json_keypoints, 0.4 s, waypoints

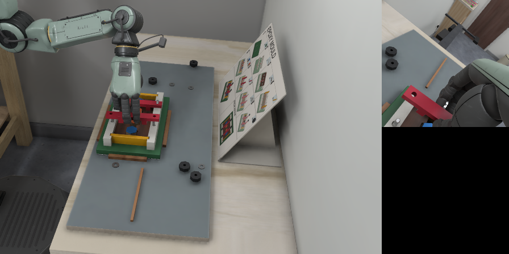R 563 -181 132, 2 1 -100, -1 -100 -1, 18, tips 20 37 149, 31 74 150, 8 73 150, -13 51 67. Base. Camera 681 -1146 892, 4 77 -64, 100 0 7
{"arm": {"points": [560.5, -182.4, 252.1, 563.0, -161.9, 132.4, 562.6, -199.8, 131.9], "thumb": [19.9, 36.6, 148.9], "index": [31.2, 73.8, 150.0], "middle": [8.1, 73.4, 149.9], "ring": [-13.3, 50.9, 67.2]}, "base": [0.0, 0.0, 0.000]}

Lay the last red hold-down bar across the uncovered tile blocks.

{"arm": {"points": [557.5, -150.4, 235.4, 559.3, -135.7, 115.8, 558.1, -158.8, 115.1], "thumb": [20.8, 47.1, 146.4], "index": [29.6, 68.6, 148.0], "middle": [7.7, 67.9, 147.8], "ring": [-13.3, 51.0, 67.1]}, "base": [0.2, 0.0, 0.000]}
